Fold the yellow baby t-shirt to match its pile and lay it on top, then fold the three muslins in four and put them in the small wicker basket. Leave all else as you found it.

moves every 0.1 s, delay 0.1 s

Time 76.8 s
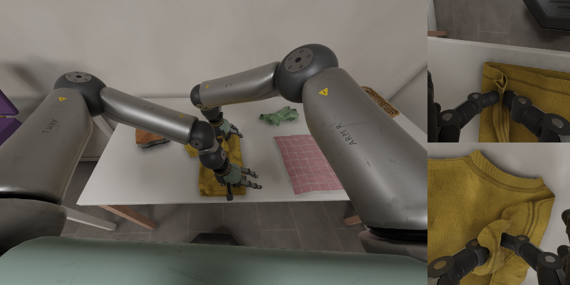C553 R516644363529595512588469537000t500489643i523578645m500506644r477578645e544536315 L525645306542591499409542500001t500512644i523416643m500494644r477423645e427551321

R501499499
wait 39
Lm500511495
hold
hold
hold
hold
hold
hold
hold
hold
hold
hold
hold
hold
hold
hold
hold
hold
hold
hold
hold
hold
hold
R497500498499500502500 L498500499500500502500
R494500498499500504500i500500499 L496501499500500505500
R494500498498500505500t500501499i500506496m500497498r500506497 L497500499500500508500t500496498i500492495m500504498r500493497
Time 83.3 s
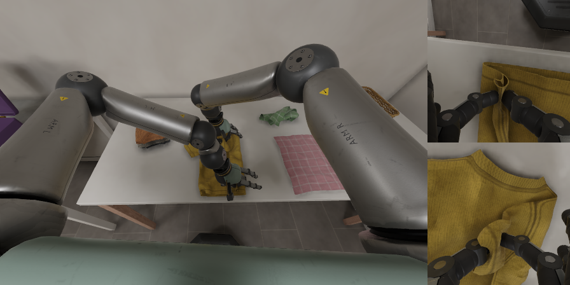C553 R515644363527596511588471537000t500489643i523578645m500506644r477578645e544536315 L524645306540592499408540499001t500512644i523416643m500494644r477423645e428551321

R496499497498500505500t500490501i500514492m500511501r500517491 L498500499500500509500t500506500i500486490m500493501r500483491
R498499498498500505500t500482501i500519489m500521502r500518489 L498499499501501508500t500512501i500488491m500484502r500481489
R498499498498500505500t500482502i500515490m500521503r500515490 L497499499501500508500t500513501i500487489m500483502r500484489
R497499498498500505500t500488501i500512491 L497499499500500509500i500489491m500488502r500489491
R497499497498500505500i500508494r500506495 L497499499500500509500t500505500r500493494
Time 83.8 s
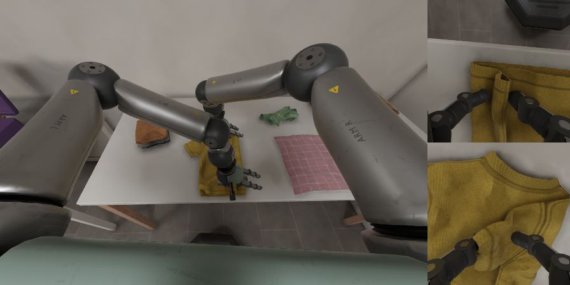C553 R512644363518598507591481538032t500474645i523596634m500524647r477595636e548536316 L522645306525597500403525500024t500522645i523405636m500480646r477403634e437547322

R497499497498500506500m500502500 L498499500500500508500m500499500
R497499497498500506500 L498499499500500508500i500497498
R498499498498500505500r500504496 L497499499500500508500
R496499498498500505500 L496500499500500508500
R493499496499500504500i500502498r500504496 L493500499500500506500
